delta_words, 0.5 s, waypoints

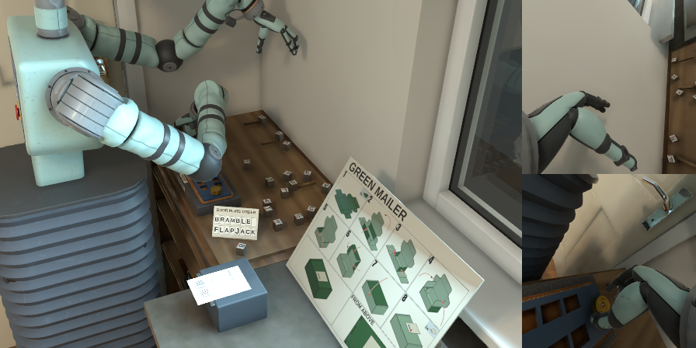R -219 865 1479, 0 100 0, -80 0 59, 29, tips 13 11 104, 13 67 105, 5 36 62. L 41 598 1530, 11 98 18, -97 7 21, 81, tips 12 10 103, 20 -89 104, 5 -89 105. Base. Camera 933, 0 55 84, 100 0 0

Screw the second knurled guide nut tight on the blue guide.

R right 7 down 1 near 5 ccw 25 close 8t500506500i500494500m500500500 L near 1t500500500i500500500m500499500 B500500500
